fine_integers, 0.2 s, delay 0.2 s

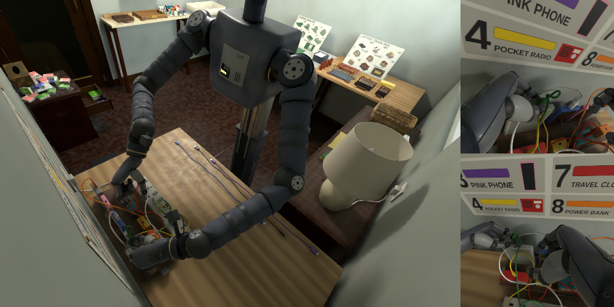R 601 87 234, 7 62 -78, 98 -18 -5, 17, tips 15 24 124, 15 69 126, 6 43 74, -10 41 66, -21 39 60. L 664 170 183, 1 -83 -56, -100 -2 1, 0, tips 16 -41 125, 16 -61 126, 7 -44 68, -10 -42 60, -21 -40 54. Base. Camera 708 497 856, -56 -42 -72, -69 71 12
60080,8696,23368,-20060,-16510,-6585,1674,1465,2434,12448,1520,6874,12551,616,4343,7418,-1013,4059,6557,-2127,3936,5969,66365,16958,18323,16551,-16034,8667,0,1605,-4150,12451,1577,-6122,12612,687,-4396,6763,-959,-4185,5969,-2118,-4045,5426,0,0,0

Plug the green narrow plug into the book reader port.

65150,11293,22728,-18958,-16872,-6835,1641,1478,2427,12447,1504,6897,12549,577,4267,7341,-1013,4057,6530,-2077,3897,5935,66380,17007,18320,16549,-16032,8663,48,1619,-4816,12230,1672,-5419,12416,682,-4402,6695,-966,-4178,5923,-2163,-4050,5359,21,0,-2
